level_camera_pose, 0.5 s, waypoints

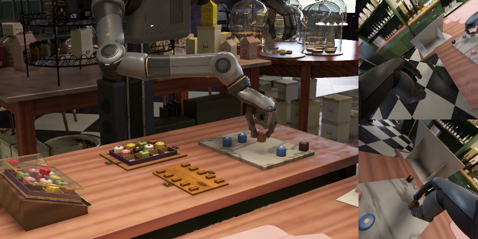R 229 437 1429, 2 100 -1, 94 -2 -35, 9, tips 17 28 123, 25 63 125, 6 44 66, -13 42 59. L 355 216 1888, 0 100 0, -72 0 70, 32, tips 17 -23 124, 26 -71 125, 6 -71 124, -15 -72 121. Camera 506, 0 27 96, 100 1 0
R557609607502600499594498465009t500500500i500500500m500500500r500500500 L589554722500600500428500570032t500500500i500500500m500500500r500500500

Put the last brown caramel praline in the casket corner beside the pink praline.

R527607602501600500594499465000t501506499i500495498m500501499r500501499 L588554722500600500428500570032t500501500
